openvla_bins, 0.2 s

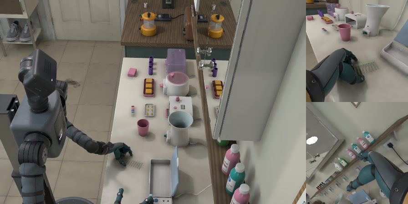R -61 322 1126, 44 -61 65, 88 14 -46, 96, tips 15 -12 123, 21 106 124, 4 106 125, -13 107 122, -28 104 102. L -133 297 1716, 55 76 35, -42 61 -67, 37, tips 16 -11 124, 15 -82 125, 6 -43 74, -10 -41 66, -22 -39 59. Camera 1396, 2 -74 -68

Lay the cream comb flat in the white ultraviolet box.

128 128 128 128 128 128 255 128 128 128 128 128 128 128 128 128 128 128 128 128 128 128 128 128 128 128 128 128 95 127 127 128 128 129 128 128 128 128 128 128 128 128 128 128
